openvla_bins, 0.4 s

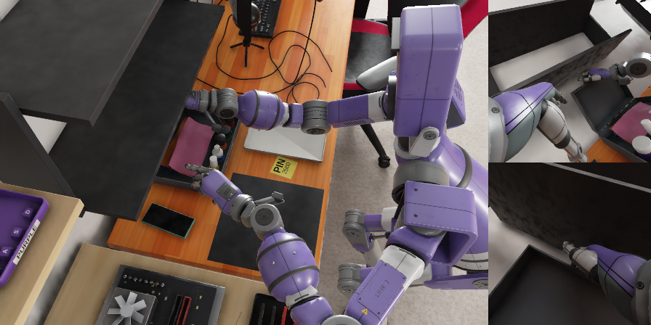R -268 -156 1203, -93 29 24, -36 -50 -78, 0, tips 64 96 80, 23 81 105, 5 84 111, -13 80 106. L -105 55 1086, -55 5 83, 56 76 33, 72, tips 15 12 123, 15 -106 124, 7 -43 74, -10 -40 66. Base. Camera 1128, -1 -57 -82

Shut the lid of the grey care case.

147 131 125 128 128 122 0 128 128 128 128 128 128 128 128 128 128 126 128 128 128 128 128 128 128 191 128 128 128 128 128 128 128 128 128 128 128 128 128 128 128
